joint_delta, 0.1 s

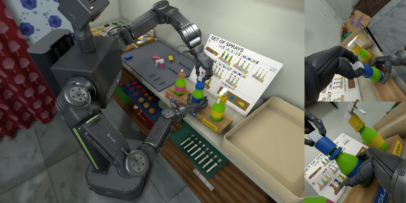R joints 49 25 -84 101 135 34 8, 517 115 924, 19 98 0, 98 -19 0, 69, tips 13 -1 104, 17 80 107, 3 81 105, -10 83 102, -22 74 92. L joints 113 49 -103 113 83 -56 36, 521 116 1050, 3 0 -100, -84 55 -3, 21, tips 13 -21 105, 21 -54 106, 6 -55 105, -9 -35 47, -18 -35 42. Torso joints 683. Base. Camera 449 -578 1569, -17 68 -71, 98 20 -4

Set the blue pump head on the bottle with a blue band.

R500500500500500500500494t500505500i500503498m500495500r500496500l499497500 L483564510571393576566511t500507500i500491500m500492500r500500502l500501503 B500500500
